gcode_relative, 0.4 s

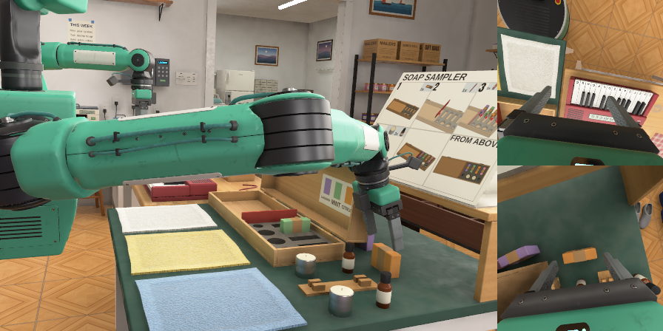R 756 -233 81, 30 -3 -95, -10 -99 0, 90. L 339 468 239, 0 0 -100, 0 100 0, 110. Base. Camera 153 -957 379, 36 92 -17, 93 -36 5

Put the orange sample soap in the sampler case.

T1 G91 G1 X9.5 Y-0.3 Z-28.1
